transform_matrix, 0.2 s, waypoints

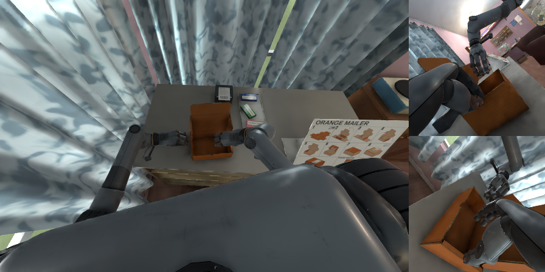R 376 -191 898, 36 -5 -93, 21 98 3, 68, tips 14 3 123, 27 89 125, 6 87 125, -16 88 121. L 430 8 877, -2 -66 -75, 11 75 -66, 0, tips 16 -41 123, 24 -52 125, 6 -51 125, -13 -51 121. Base. Head -14 62. Camera 114 -15 1528, 46 -11 -88, -24 -97 0
right matrix: -0.909 0.214 0.357 0.376 0.209 0.977 -0.053 -0.191 -0.360 0.026 -0.932 0.898; gripper: 0.068; thumb: 0.014 0.003 0.123; index: 0.027 0.089 0.125; middle: 0.006 0.087 0.125; ring: -0.016 0.088 0.121
left matrix: -0.994 0.110 -0.022 0.430 0.098 0.747 -0.658 0.008 -0.056 -0.656 -0.753 0.877; gripper: 0.000; thumb: 0.016 -0.041 0.123; index: 0.024 -0.052 0.125; middle: 0.006 -0.051 0.125; ring: -0.013 -0.051 0.121
base: 0.000 0.000 0.000
head: -0.246 1.081

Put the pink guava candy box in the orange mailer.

right matrix: -0.864 0.346 0.367 0.349 0.357 0.933 -0.041 -0.224 -0.356 0.096 -0.929 0.900; gripper: 0.069; thumb: 0.015 0.004 0.124; index: 0.028 0.090 0.125; middle: 0.006 0.089 0.125; ring: -0.017 0.089 0.121
left matrix: -0.994 0.110 -0.021 0.429 0.097 0.748 -0.656 0.007 -0.057 -0.654 -0.754 0.877; thumb: 0.017 -0.043 0.122; index: 0.024 -0.050 0.124; middle: 0.006 -0.050 0.124; ring: -0.013 -0.052 0.121
base: 0.000 0.000 -0.001
